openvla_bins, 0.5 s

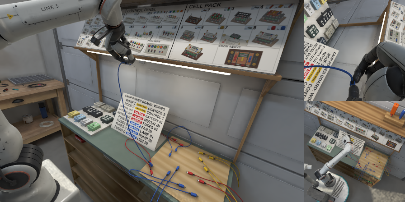R -109 -187 673, 50 53 69, -68 -25 69, 0, tips 25 53 154, 27 81 156, 9 64 89, -15 61 79, -31 59 72. Base. Camera 662, 6 -91 -40

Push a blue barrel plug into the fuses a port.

128 129 128 128 128 128 0 128 122 132 127 134 132 128 128 128 128 129 127 128 128 128 128 128 128
